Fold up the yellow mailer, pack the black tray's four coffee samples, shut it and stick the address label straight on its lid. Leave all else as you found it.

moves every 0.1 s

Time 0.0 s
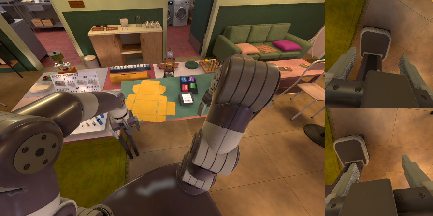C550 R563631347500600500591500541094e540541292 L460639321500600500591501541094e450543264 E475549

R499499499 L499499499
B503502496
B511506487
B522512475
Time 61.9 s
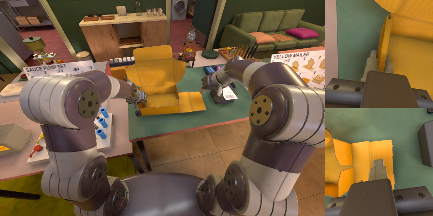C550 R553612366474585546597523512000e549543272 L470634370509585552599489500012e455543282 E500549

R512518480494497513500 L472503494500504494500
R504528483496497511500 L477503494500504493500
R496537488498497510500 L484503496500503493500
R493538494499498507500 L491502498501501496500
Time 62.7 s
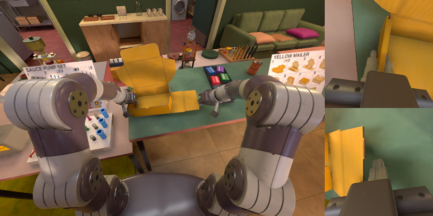C550 R545631361453579539588544517000e554548280 L462634369518584551598481496012e449544280 E500549

R487483501 L497504498500500511500
R492482500 L499503498501500513500
R489483501 L500502499501500511500
R481479503 L499503500501501507500
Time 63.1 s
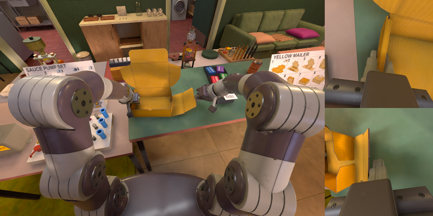C550 R541623362452579538588545517000e551546278 L462634369503585552600498497012e452542281 E500549

R475474504 L498505500
R469474505
R464478506
R460486506500499502500
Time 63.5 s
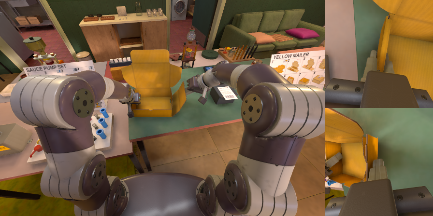C550 R527612365452579539588545517000e547544275 L462634369502585552600499497012e453543281 E500549

R460493506
R474497503501499502500
R490500500
hold
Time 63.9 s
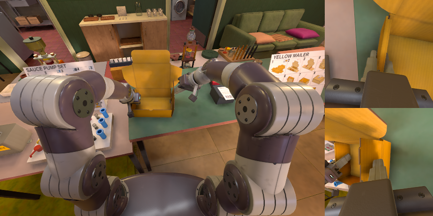C550 R518611366450578538587547518000e545544276 L462634369502585552600500496012e453543281 E500549

R499501499500500500500
hold
L497505499
hold
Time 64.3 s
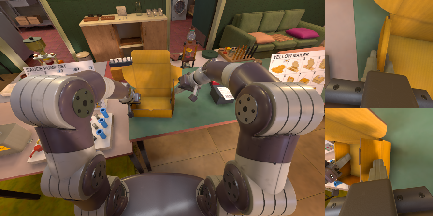C550 R519611366450578538586547518000e545544276 L462634369502585552600500496012e453543281 E500549

R498501500500500499540
R495503502500501497540
R492506503500502495540
R494508496500503493527
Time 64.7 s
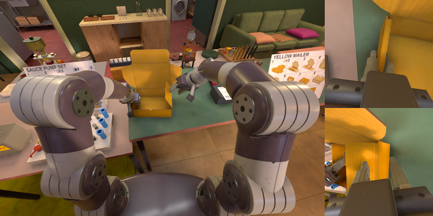C550 R518613367455580539589542517057e544544277 L463634369503586552600499496012e453543281 E500549

R496513489500503494500
R492517490500499503500
R489519495499495510500
R491515498499495508500
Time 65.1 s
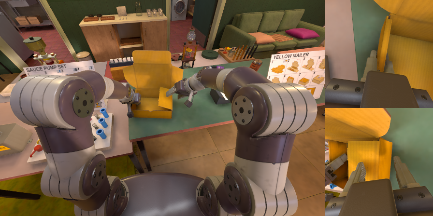C550 R515619365449577539586547518062e544545277 L463634369504586551600500494012e453543281 E500549

R493510498
R495506498
hold
hold
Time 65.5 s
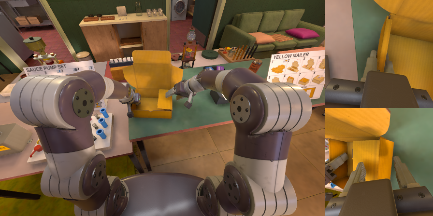C550 R514620365448577538585548519062e544546279 L463634369503586551600500494012e453543281 E500549

hold
R493501498499503494467
R489499498499507489500
R491503498500506491500 L495505501
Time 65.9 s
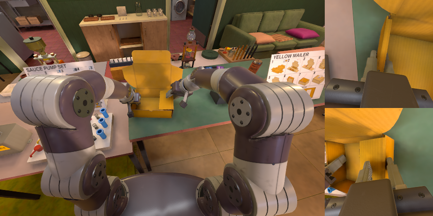C550 R512619365458581541591540513031e542544277 L463634369503586551600499495012e453543281 E500549

R496511499501503494500
R498516499500502496500
R499517499499501497500
R498514499
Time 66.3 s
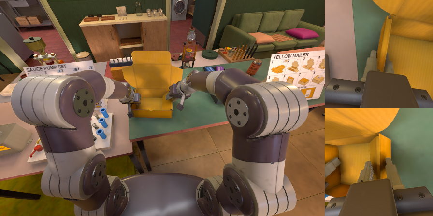C550 R512623365462582542592536511030e541545277 L463634369503586551600499495012e453543282 E500549

hold
hold
hold
R499508499501504490500
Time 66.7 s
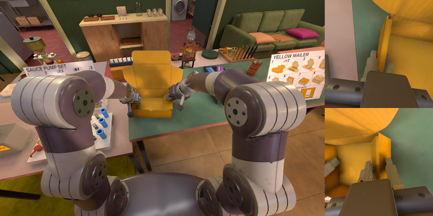C550 R512624365465583543593534510030e541545278 L463634369503586551600500495012e453543282 E500549

R498511499502508483500
R497513499502509482500
R497514499502508482500
R498513499502507484500
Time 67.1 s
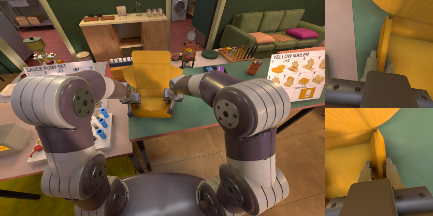C550 R511629365492587548600509499029e536545278 L463634369503586551600500496012e453543281 E500549

R499511499501507487500
R499508499500505492500
hold
hold
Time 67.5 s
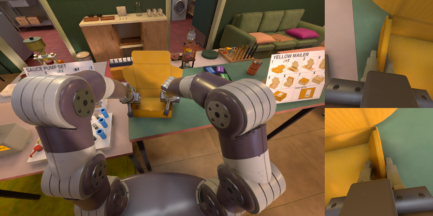C550 R512630366503587549600500494030e532546280 L463634369503586551600500496012e453543282 E500549

R502504499499500499490
R506503499500500499490 L496506500
R506502499500500499471
R505503499501501499500 L496506500
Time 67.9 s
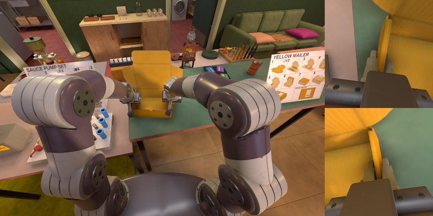C550 R514630366501587549600502495015e533546280 L463634369503586551600500496012e453543282 E500549

R504503500503501497500
R503502500505501497500
R503502501506501497500
R503502501507501498500 L495507500
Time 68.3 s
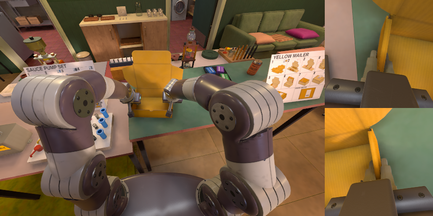C550 R515630366503585553600500494012e534546278 L463634369503586551600500495012e453543282 E500549

R503502502508501499500
R503501502508501499500
hold
hold
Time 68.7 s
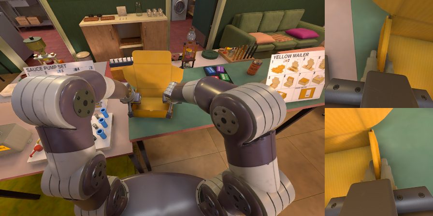C550 R515629366503582558600500495012e534546277 L463634369503586551600500495012e453543282 E500549

hold
L497501500500500500500
hold
hold
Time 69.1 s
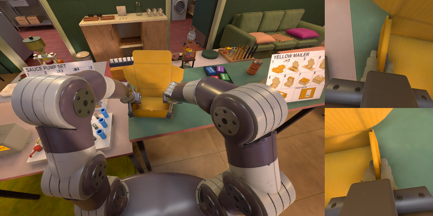C550 R515629366503581558600500494012e534546276 L464634369503586551600500494012e453543281 E500549

L496501498
L497500499
hold
L497501499
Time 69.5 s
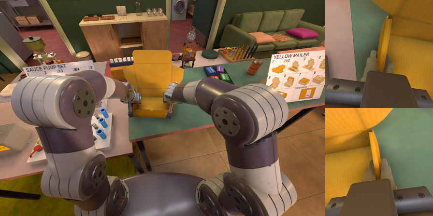C550 R515629366503581559600500494012e534546276 L464634369503586551600500495012e453543281 E500549

hold
hold
L497500499500500500500
hold
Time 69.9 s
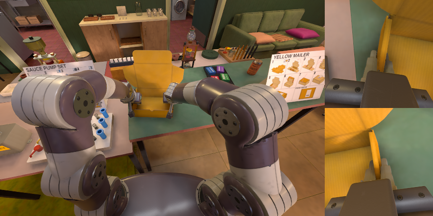C550 R515629366503581559600500494012e534546276 L464634369503586552600500494012e453543281 E500549

hold
hold
R499503499498501500507 L497501499500500500528
R497504498494501500500
R496505497
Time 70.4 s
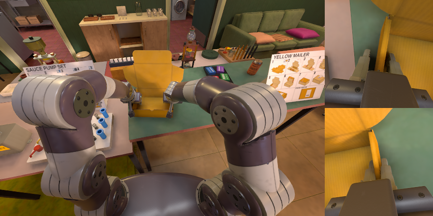C550 R515630366503583556600500494013e534546277 L464634369503586551600500495040e453543281 E500549

R496507497497500500507 L497500498
R498508497 L495494497502499499500
R499511497 L494486496
R499513497 L495480496
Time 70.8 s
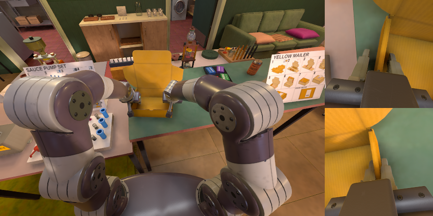C550 R515630366503584555600500494013e534546278 L463631368503585553600500496040e453542278 E500549

R499515498 L497477497500500499500
R499517498 L497475497
R499517498 L497475497
R499518499 L498476497
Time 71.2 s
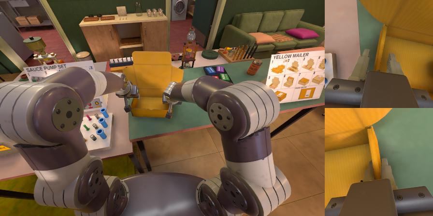C550 R515632366503584554600500494013e533547279 L463619367503585553600499496040e452539272 E500549

R499518499 L498477497
L498487498
hold
hold
